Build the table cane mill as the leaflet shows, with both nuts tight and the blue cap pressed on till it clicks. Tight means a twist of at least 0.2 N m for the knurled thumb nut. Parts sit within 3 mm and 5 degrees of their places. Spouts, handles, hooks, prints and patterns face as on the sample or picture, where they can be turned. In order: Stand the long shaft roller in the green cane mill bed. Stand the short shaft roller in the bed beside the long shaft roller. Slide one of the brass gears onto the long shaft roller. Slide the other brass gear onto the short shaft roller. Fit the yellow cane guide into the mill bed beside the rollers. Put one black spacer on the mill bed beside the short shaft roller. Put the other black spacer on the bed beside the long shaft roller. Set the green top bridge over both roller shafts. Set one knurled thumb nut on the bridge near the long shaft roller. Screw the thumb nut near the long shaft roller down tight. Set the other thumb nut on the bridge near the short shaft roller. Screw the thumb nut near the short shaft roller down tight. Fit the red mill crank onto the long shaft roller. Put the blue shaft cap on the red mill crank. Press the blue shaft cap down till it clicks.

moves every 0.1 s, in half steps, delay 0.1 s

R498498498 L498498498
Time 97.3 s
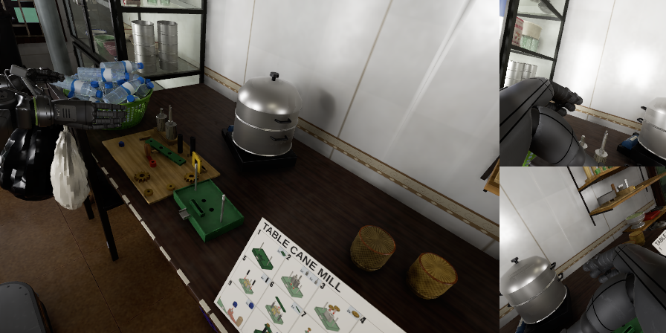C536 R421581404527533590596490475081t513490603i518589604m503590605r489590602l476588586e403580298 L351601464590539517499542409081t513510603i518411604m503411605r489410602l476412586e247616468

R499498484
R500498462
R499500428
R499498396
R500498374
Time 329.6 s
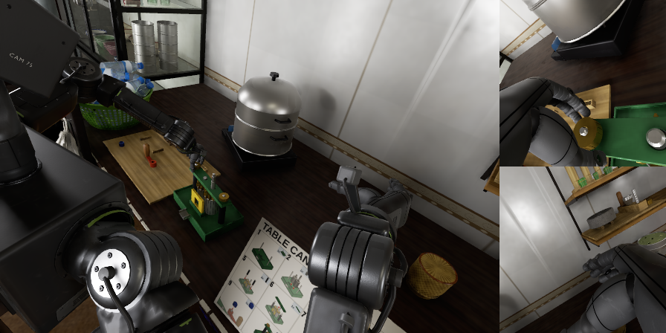C536 R557564333498533594599490505081t513490603i518589604m503590605r489590602l476588586e520613246 L472650444501600500477501403041t513487605i520434606m505433606r492467555l482467550e396577428

hold
L496498500
hold
hold
Lt500497500i500504500m500504500
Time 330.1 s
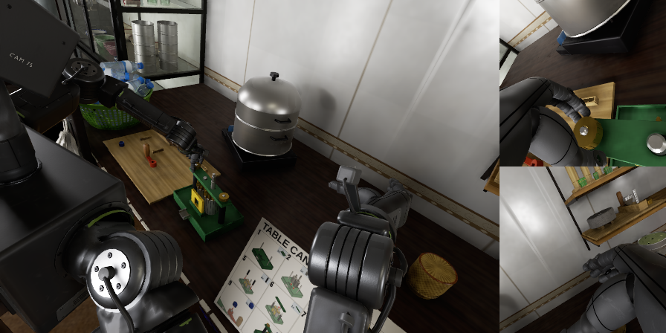C536 R557564333498533594599490505081t513490603i518589604m503590605r489590602l476588586e520613246 L472650444500600500480500402041t513487605i520434606m505433606r492467555l482467550e396577428

Lt500495500i500506500m500506500
Lt500495500i500506500m500506500
Lt500495500i500507500m500506500
Lt500495500i500507500m500506500
Lt500495499i500502499m500502499
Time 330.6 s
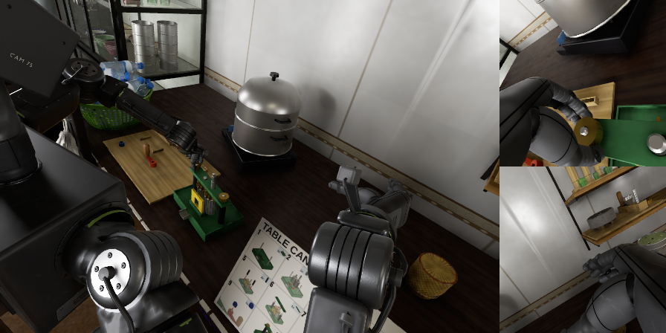C536 R557564333498533594599490505081t513490603i518589604m503590605r489590602l476588586e520613246 L472650444500600500480500402027t513481605i520442606m505441606r492467555l482467550e396577428

Lt500499499i500503499m500502499
Lt500490498i499508498m500506498r500500499l500500499
Lt501481495i499513497m499511496r500500498l500500498
Lt502474491i498516495m499514494r500500497l501500498
Ll501499498
Lt503479493i498514496m500510496r500500498l501499498
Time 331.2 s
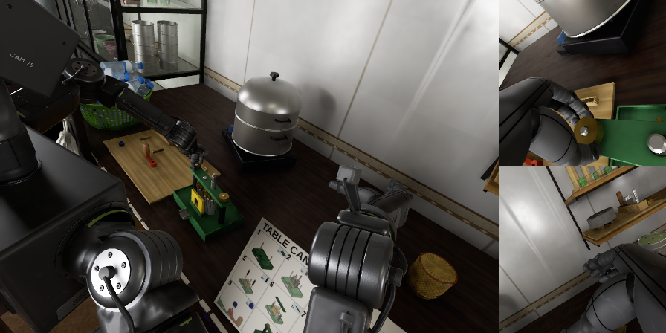C536 R557564333498533594599490505081t513490603i518589604m503590605r489590602l476588586e520613246 L472650444500600500480500402023t512478604i520443606m504444605r492467553l482467548e396577428

Lt503483495i498512497m501508498r500500498l500500498
Lr500500498l500500498
Lt503480494i498514496m500510497r499500498l500500498
Lt503478493i498515496m500511496r499500498
L500498498500502500500t503476491i497516495m500512495r500499498l500500498
L500498498500516500500e492494501
L500498498500530500500r500499499l500499499
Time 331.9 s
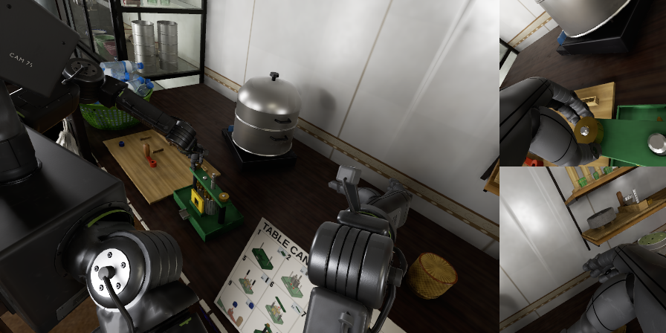C536 R557564333498533594599490505081t513490603i518589604m503590605r489590602l476588586e520613246 L472650444500600500480500402023t512478604i521443606m505443605r492466549l482466544e396577428

L498498498500540500500t505476491l500499499
L498498498500544500500
L498498498500546500500r500499499e470492502
L498498498500544500500t504478493i498515496m499511496
L500498496500544500500t503480494i498513496m499509497
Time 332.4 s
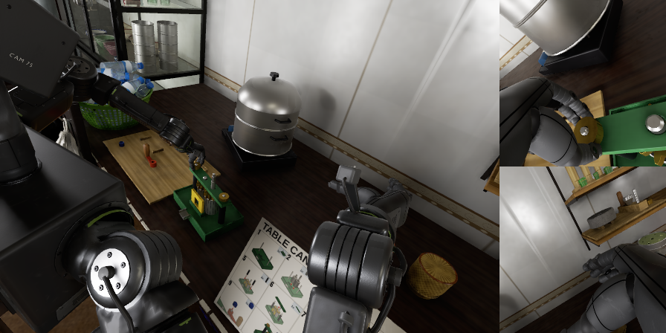C536 R557564333498533594599490505081t513490603i518589604m503590605r489590602l476588586e520613246 L472650444500600500450500413023t513479604i520443606m505444605r492465548l482465543e389576429

L500498498500544500500t503481494r499499499
L498498498500544498500t503479493i498514495
L498498498500544498500t504476492i498515495m501511496
L498498498500544500500t504478493i498514496m501509497
L498498498500544500500t504482495i498512497m501508497e492490499
